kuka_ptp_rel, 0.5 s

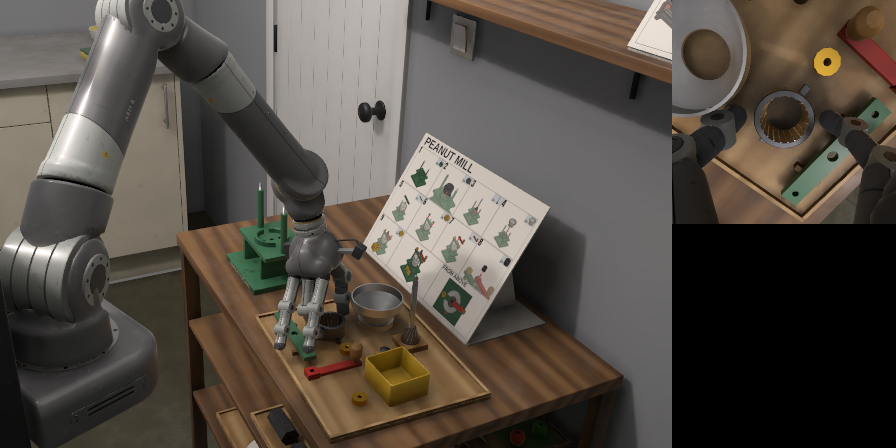R joints -30 38 -32 115 0 34 154, 562 -40 42, 6 -25 -97, -97 -25 0, 72, tips 0 -49 176, 30 124 157, 0 46 178, -30 124 157. Torso joints 758. Camera -350 -863 855, 67 60 -45, 68 -73 4

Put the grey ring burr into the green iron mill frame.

PTP_REL {A1 0.12, A2 0.54, A3 0.05, A4 -0.18, A5 0.60, A6 -0.33, A7 -0.29}
GRIP(55.2)
SET_thumb({thumb_x 0.0, thumb_y 11.6, thumb_z 0.0})
SET_middle({middle_x 0.0, middle_y -11.0, middle_z -0.1})
